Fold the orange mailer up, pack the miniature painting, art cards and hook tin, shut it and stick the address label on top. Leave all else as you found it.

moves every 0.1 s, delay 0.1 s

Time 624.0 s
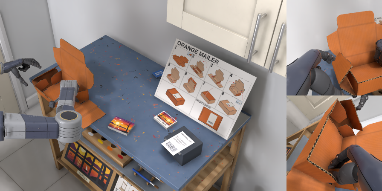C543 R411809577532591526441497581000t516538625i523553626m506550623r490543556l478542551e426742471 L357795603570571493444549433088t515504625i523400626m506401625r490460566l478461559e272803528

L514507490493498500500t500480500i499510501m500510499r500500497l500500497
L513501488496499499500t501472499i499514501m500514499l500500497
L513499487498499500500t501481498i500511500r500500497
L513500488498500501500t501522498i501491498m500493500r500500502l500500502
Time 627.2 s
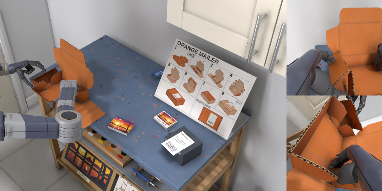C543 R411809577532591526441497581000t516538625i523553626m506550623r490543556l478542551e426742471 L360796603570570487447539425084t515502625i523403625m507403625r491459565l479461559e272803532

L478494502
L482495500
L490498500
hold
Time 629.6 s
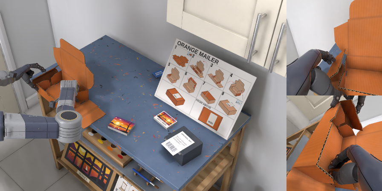C543 R411809577532591526441497581000t516538625i523553626m506550623r490543556l478542551e426742471 L365797600565574517481537409087t515505624i523403625m507403625r491460566l478461560e270803525

L503502502497504501500t500497500
L505504503496508501500t500497500
L505503502498510500500
L505501500502511499500i501500500
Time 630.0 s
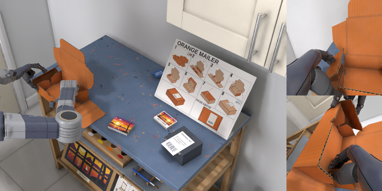C543 R411809577532591526441497581000t516538625i523553626m506550623r490543556l478542551e426742471 L366798600565575510475533409086t515504624i523403625m507403625r491460566l478461560e270803529

L505500499504511499500
L506500498504510499500
L506500498503510499500
L506501498502511499500e493498513
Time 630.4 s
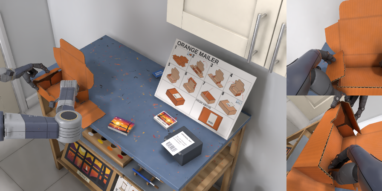C543 R411809577532591526441497581000t516538625i523553626m506550623r490543556l478542551e426742471 L368797600567574502461538416086t514504624i524403625m507402625r491460566l478461560e269802531

L506501497501511499500t501498501
L506502498501511500500m499501500
L509503496500514502500
L510503496500515504500t501498500m499502500
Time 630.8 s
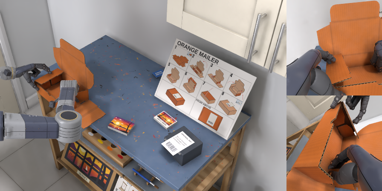C543 R411809577532591526441498581000t516538625i523553626m506550623r490543556l478542551e426742471 L370797598567574493448540424086t514504625i524403625m507402625r491460566l478461560e266801537

L509503495500514508500
L509503494500512510500t501498500
L507502496502507510500
L504501497503503509500t501499500m500502501
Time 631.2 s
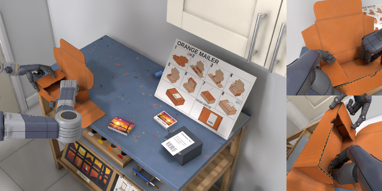C543 R411809577532591526441498581000t516538625i523553626m506550623r490543556l478542551e426742471 L373799595556580480430534438085t515503625i524403625m506402625r491460566l478461560e263796553

L504501498503501509500
L504501498503501508500
L502501499502501505500
Lt500499500
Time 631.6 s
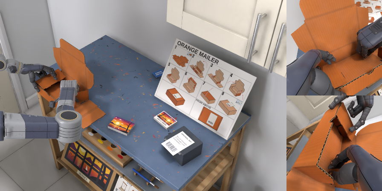C543 R411809577532591526441497581000t516538625i523553626m506550623r490543556l478542551e426742471 L374799594545588483424527442085t516503624i524403625m506403626r491460566l478461560e265793561

hold
hold
L502501499502500506500
L503501498504500511500m500501500
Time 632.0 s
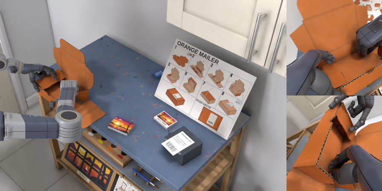C543 R411809577532591526441497581000t516538625i523553626m506550623r490543556l478542551e426742471 L374799594543589483423527442085t516503624i524403625m506403626r491460566l478461560e266793561

L504501497504501512500t499500501
L504502498504500512500t499500500
L503503499505500513500
L502504499505499515500m499502500e515483523
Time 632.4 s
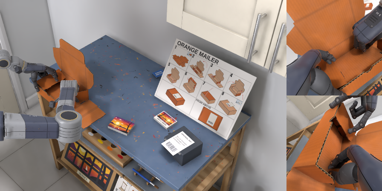C543 R411809577532591526441497581000t517538625i523553626m506550623r490543556l478542551e426742471 L375799593528595490419518444086t515504625i524403625m507402625r491460566l478461560e270788569

L502504499505499515500
L502505500505499515500t500501500m498504500
L501507500505499516500m498504501
L502506500505499516500
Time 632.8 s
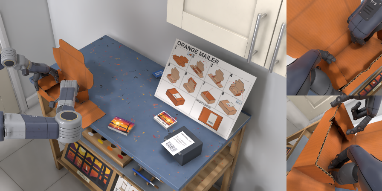C543 R411809577532591526441497581000t517538625i523553626m506550623r490543556l478542551e426742471 L375800593508600499417506444086t515504624i524403625m507401625r491460566l478461560e277781578

L501505500505498515500m498504501
L500504500505498514500t500499500m498505501
L499503500503499509500
L500501500501500503500
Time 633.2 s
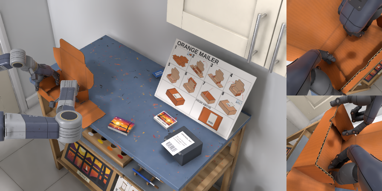C543 R411809577532591526441497581000t517538625i523553626m506550623r490543556l478542551e426742471 L375801593486599508418493443087t515504624i524403625m506402625r491460566l478461560e287775582

hold
hold
L500502502502499505500
L500503503504499511500
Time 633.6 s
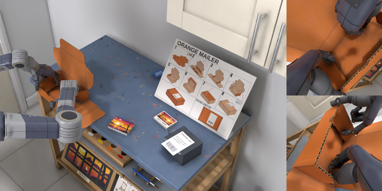C543 R411809577532591526441497581000t517538625i523553626m506550623r490543556l478542551e426742471 L375802593484598509418492443085t515503624i524403625m506404626r491460566l478461560e288774583

L501503503504499512500m499502500
L501503503505498512500
L499503503506498514500m500501500
L497503504506497514500e521485502
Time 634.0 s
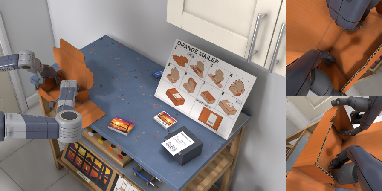C543 R411809577532591526441497581000t517538625i523553626m506550623r490543556l478542551e426742471 L374803594467593515421482441086t515505624i524403625m506404626r491460566l478461560e296769584

L496502504506496512500
L496502504505496509500t499498501m499501500
L497504504502497505500
L497505504
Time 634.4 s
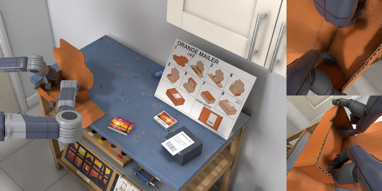C543 R411809577532591526441497581000t517538625i523553626m506550623r490543556l478542551e426742471 L373803595451584521428474436087t515505624i524403625m508402625r491460566l478461560e303764584

L497505503m497502501
Lt500496501
L497504503t500495501m496502501
hold
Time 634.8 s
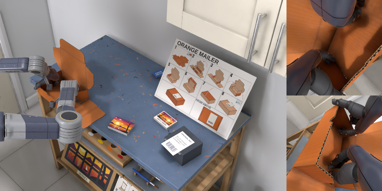C543 R411809577532591526441497581000t517538625i523553626m506550624r490543556l478542551e426742471 L373804596450584521429473435088t514506624i524403625m508403625r491460566l478461560e304764584

Lt500494501
Lt501494501m496502501
L497504503498499501500
L497505503497500502500t501494501
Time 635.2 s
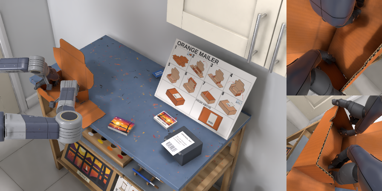C543 R411809577532591526441497581000t517538625i523553626m506550624r490543556l478542551e426742471 L373804595450584521428473436087t514505624i524403625m507402625r491460566l478461560e304764584

L498505503496500502500m496503500
L498505503497500502500
L498505503498501502500t501494501
L498505502498500502500m498503501
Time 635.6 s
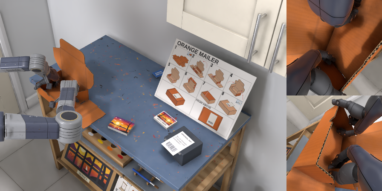C543 R411809577532591526441497581000t517538625i523553626m506550624r490543556l478542551e426742471 L373804595448583519428468439087t515505624i524403625m505403625r491460566l478461560e304764584

hold
L498504503499499501500t500493501m499502501
hold
Lm500502501
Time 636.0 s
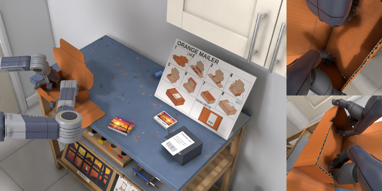C543 R411809577532591526441497581000t517538625i523553626m506550624r490543556l478542551e426742471 L372804595447583518428466440086t515504624i524403625m505403625r491460566l478461560e305764584

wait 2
L498499503505499494500
L499495503510498488500t500493501m499501500
L499493503511497485500
L498493503508496485500m498500499
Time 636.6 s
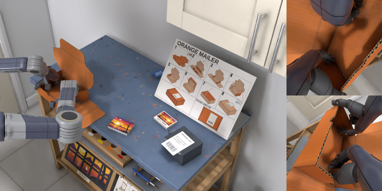C543 R411809577532591526441497581000t517538625i523553626m506550624r490543556l478542551e426742471 L373803596453585523426477437084t515503624i524403625m507404626r491460566l478461560e302765584

L498494504500497485500t500496501e479508502
L498496505492497486500e478508502
L499499505488497491500t499498501
L499502504487498498500m497500500
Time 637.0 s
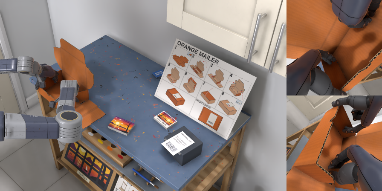C543 R411809577532591526441497581000t517538625i523553626m506550624r490543556l478542551e426742471 L373801596472593522426493434083t516501625i524403625m507403625r491460566l478461560e293769585

L499505503488499504500t498498500
L500506503490499506500t498498500
L500505502494499504500t498498500
L499503502497499502500t498498500
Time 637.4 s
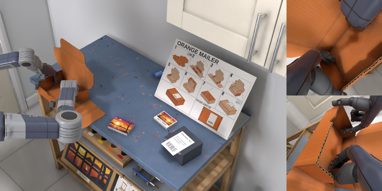C543 R411809577532591526441497581000t517538625i523553626m506550624r490543556l478542551e426742471 L373803596469595506427480435085t516503625i524403625m506403625r491460566l478461560e294769585

hold
Lm498501501
Lt498498500
hold
Lt498499500m499500501
